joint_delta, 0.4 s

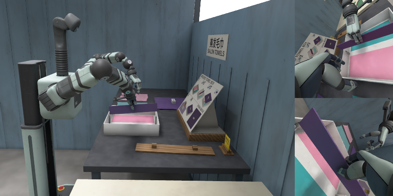R joints 125 19 60 111 17 -5 -84, 443 84 907, 28 13 -95, -2 99 13, 0, tips 13 35 104, 20 44 105, 6 45 105, -9 36 47. L joints 150 64 50 114 54 -27 -80, 449 246 976, 0 -1 -100, -65 76 -1, 39, tips 13 -4 105, 13 -75 105, 5 -37 62, -9 -34 56. Torso joints 612. Base. Camera 482 -1243 1329, 3 97 -26, 100 -3 3

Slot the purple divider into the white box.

R484497489509489526490500t505532480i495481490m498484490r500500500 Lt500500500i500500500m500500500r501500500 B500500500
